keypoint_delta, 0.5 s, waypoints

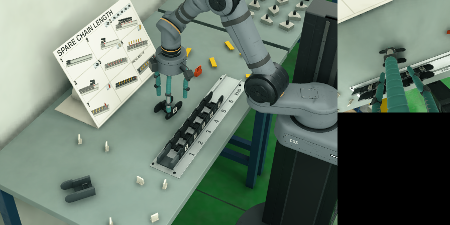R 4 1208 1412, 0 100 0, 14 0 99, 90. Base. Camera 1272, 0 67 74, 100 0 0

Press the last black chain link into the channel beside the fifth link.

R501525502499500504499501495
